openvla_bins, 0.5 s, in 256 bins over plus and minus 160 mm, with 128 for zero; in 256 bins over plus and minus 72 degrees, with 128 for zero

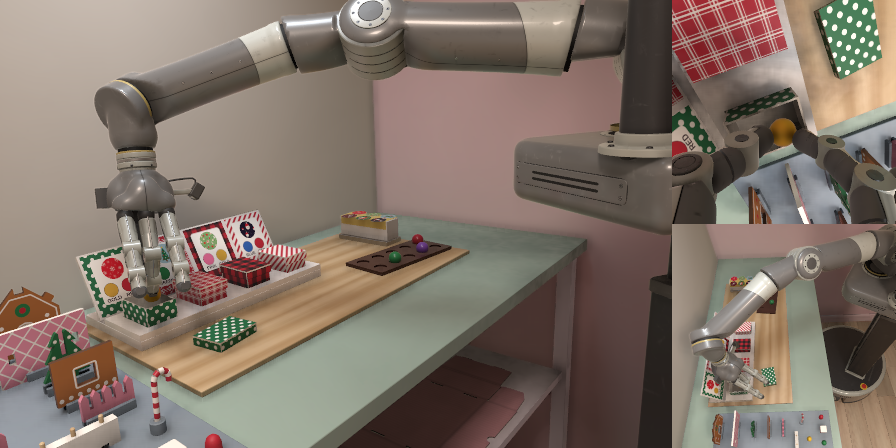R -295 90 853, 10 99 3, 46 -2 -89, 16, tips 0 -22 176, 30 108 169, 0 18 178, -30 111 168. Base. Camera 371, -5 -97 -24

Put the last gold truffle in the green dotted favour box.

128 135 131 128 128 128 3 128 128 128 128 128 128 128 128 128 128 128 128 128 128 128
